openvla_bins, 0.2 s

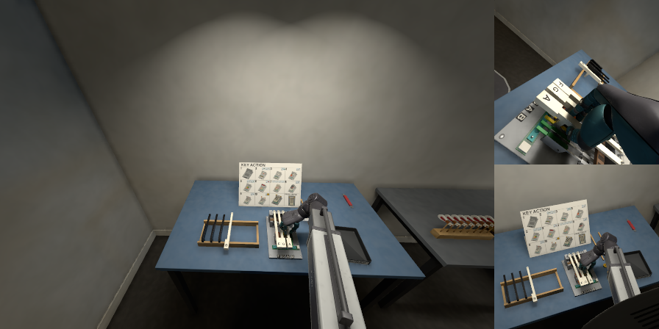R 215 352 867, -1 84 55, -100 0 -1, 16, tips 15 32 122, 24 63 123, 6 63 123, -9 31 78, -18 32 70. Base. Camera 872, 0 -83 -56

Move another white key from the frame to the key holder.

128 129 128 128 128 128 44 128 128 128 128 128 128 128 128 128 128 128 128 128 128 128 128 128 128
